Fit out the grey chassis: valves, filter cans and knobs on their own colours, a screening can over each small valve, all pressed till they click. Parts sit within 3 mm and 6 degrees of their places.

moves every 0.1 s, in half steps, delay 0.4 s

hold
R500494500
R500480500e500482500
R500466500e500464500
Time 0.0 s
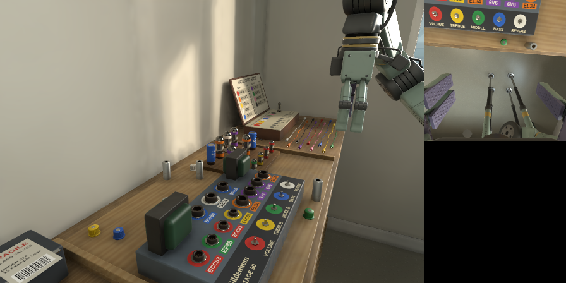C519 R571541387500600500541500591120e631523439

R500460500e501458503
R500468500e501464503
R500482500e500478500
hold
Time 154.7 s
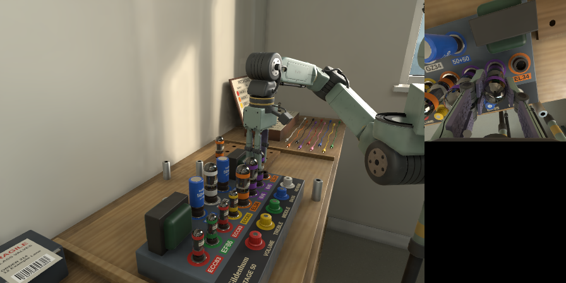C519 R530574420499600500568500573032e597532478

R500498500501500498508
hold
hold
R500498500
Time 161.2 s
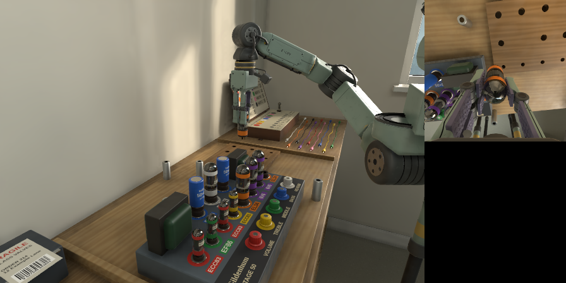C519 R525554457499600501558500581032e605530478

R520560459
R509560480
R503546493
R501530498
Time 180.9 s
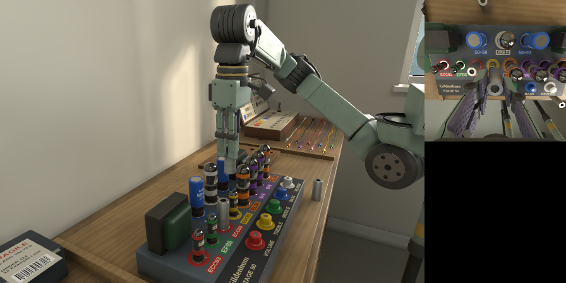C519 R509555385499600501547499588024e560521455

hold
hold
R498506499
R498512499
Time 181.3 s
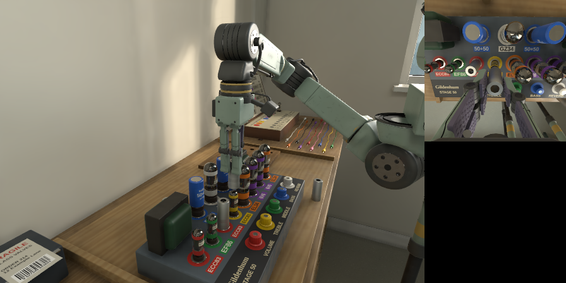C519 R511561383500600500547500588024e559523456

R498522499
R500532500
R502540501
R500544500
R500544500
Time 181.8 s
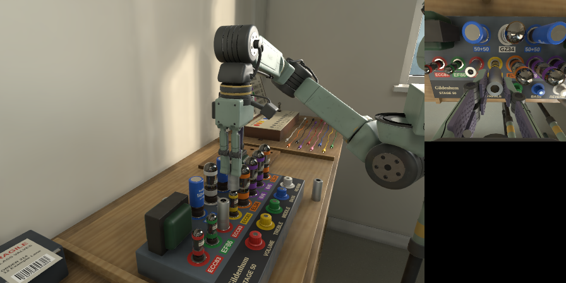C519 R511563383500600500547500588024e559524456

R500540500
R500530500
R500522500
R500516500
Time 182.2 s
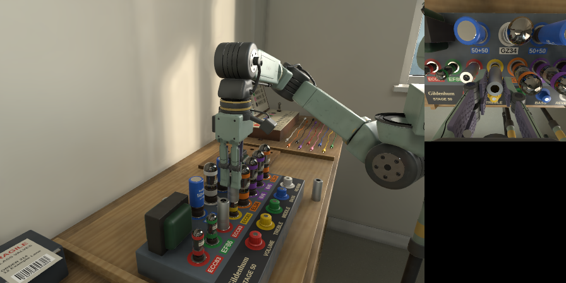C519 R511571383500600500547500588024e558527458

R500516500
R500518500
R500526500
hold
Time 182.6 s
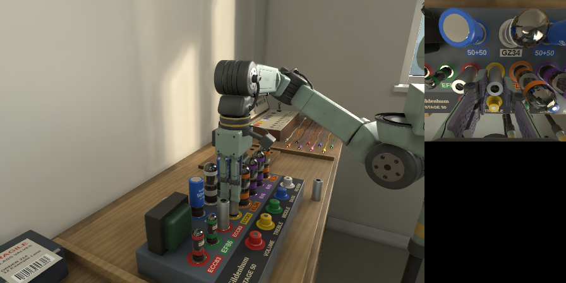C519 R511578383500600500547500588024e557531459

hold
hold
R500512500
R500500500
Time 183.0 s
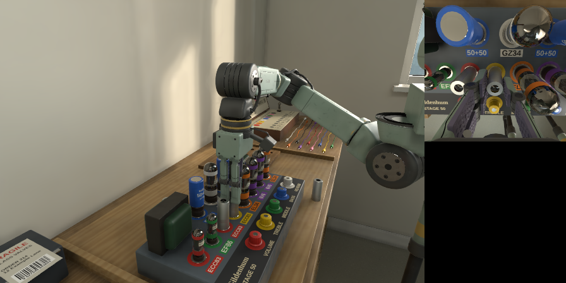C519 R511579383499600500547501588024e557531459

R500498500
R500498500501500498510
hold
hold
hold
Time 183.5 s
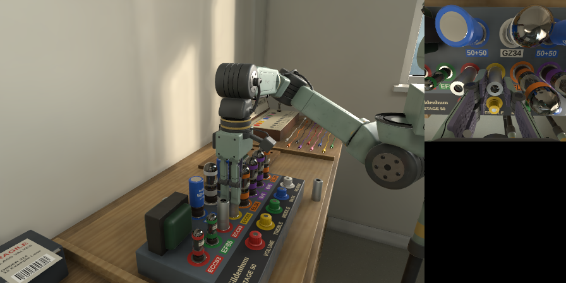C519 R511579383499600500547501588024e557531460

R500496500
R500484500
R500466500e508480492
R500442500
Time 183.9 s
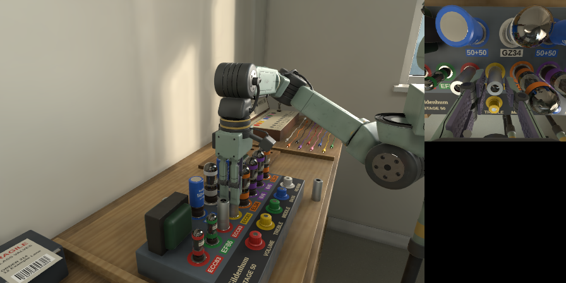C519 R511579383500600500547500588035e557531459

R500426500
R501436498
R500456500
R500480500
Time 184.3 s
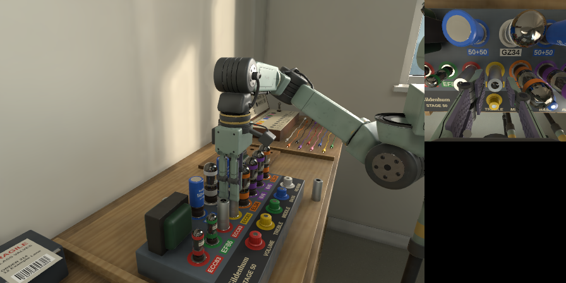C519 R511575383500600500547500588035e558529458

hold
hold
B499501500
B492506500
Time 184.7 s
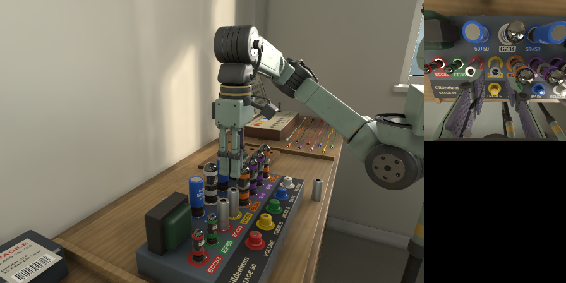C519 R511562383500600500547500588035e559524456

R500500500 B480515500
B469524499
B462528499
B462528500
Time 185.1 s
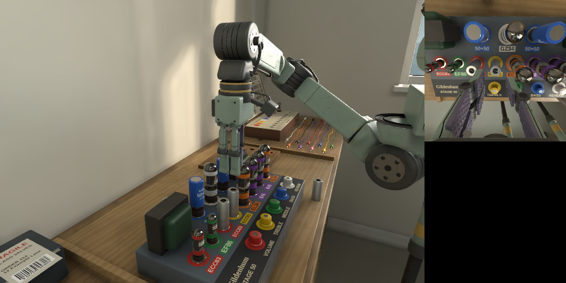C519 R511561382500600500547500588035e559523455

B469523500
B479515499
hold
hold
